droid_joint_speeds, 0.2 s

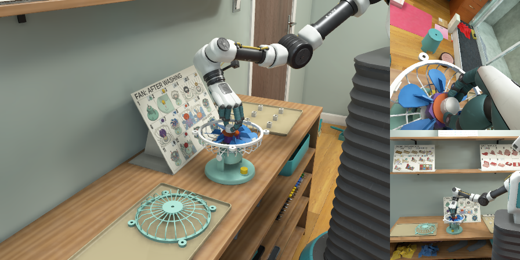R joints 45 19 57 52 -104 -86, 542 -300 172, 0 0 -100, 9 100 0, 24, tips 15 28 124, 24 66 125, 6 67 125, -10 43 56, -22 42 51. Torso joints 455. Base. Camera 1281 450 627, -57 -72 -41, -78 63 -2

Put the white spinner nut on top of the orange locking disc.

[-0.73, 0.17, 1.15, 0.09, 0.74, 1.66, 0.91, 0.002, -0.003, 0.005, 0.000, 0.000, 0.000, 0.000, 0.000, 0.000, 0.000, 0.000, 0.000, 0.000, 0.000, 0.000, 0.000, 0.000, 0.000, 0.00]
